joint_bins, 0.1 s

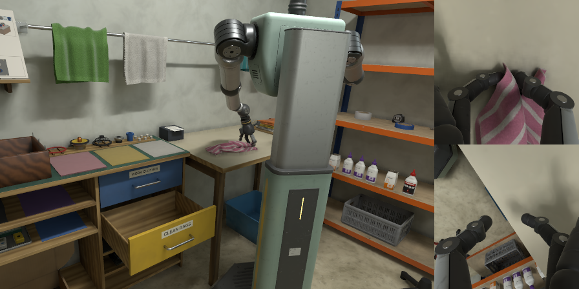R joints 63 48 -75 83 -73 -15 115, 572 -291 883, 10 11 -99, 99 6 11, 40, tips 0 -29 145, 23 100 131, 0 28 147, -23 102 129. L joints 51 -13 -32 19 -46 -44 84, 624 -91 777, 6 -32 -94, -98 -22 1, 12, tips 0 19 142, 23 -98 133, 0 -11 142, -23 -98 133. Torso joints 833. Base. Camera -992 514 1286, 93 -22 -29, -22 -97 6

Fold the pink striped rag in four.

128 128 128 128 128 128 128 80 128 128 128 128 128 128 128 128 128 128 128 128 128 128 128 127 129 128 127 2 128 129 129 128 130 129 128 125 130 128 130 129 128 128 128 128
